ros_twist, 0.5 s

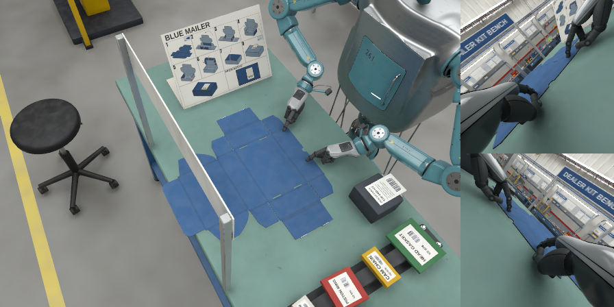R 347 -129 -13, 31 13 -94, 87 35 34, 0, tips 32 78 94, 29 112 120, 5 40 64. L 346 99 -12, 32 -11 -94, -89 29 -34, 0, tips 33 -78 95, 29 -111 121, 6 -40 64. Base. Camera 1007 574 1135, -27 -49 -83, -88 48 0

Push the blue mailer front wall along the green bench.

right_twist: {linear: {x: -0.029, y: -0.006, z: 0.002}, angular: {x: 0.00, y: 0.00, z: 0.00}}
right_gripper: {position: 0.000}
right_thumb: {thumb_x: 0.000, thumb_y: 0.000, thumb_z: 0.000}
right_index: {index_x: 0.000, index_y: -0.001, index_z: 0.002}
right_middle: {middle_x: 0.000, middle_y: 0.000, middle_z: 0.000}
left_twist: {linear: {x: -0.026, y: -0.006, z: -0.001}, angular: {x: 0.00, y: 0.00, z: 0.00}}
left_gripper: {position: 0.000}
left_thumb: {thumb_x: 0.000, thumb_y: 0.000, thumb_z: 0.000}
left_index: {index_x: 0.000, index_y: 0.005, index_z: 0.002}
left_middle: {middle_x: 0.000, middle_y: 0.000, middle_z: 0.000}
cmd_vel: {linear: {x: 0.000, y: 0.000}, angular: {z: 0.000}}
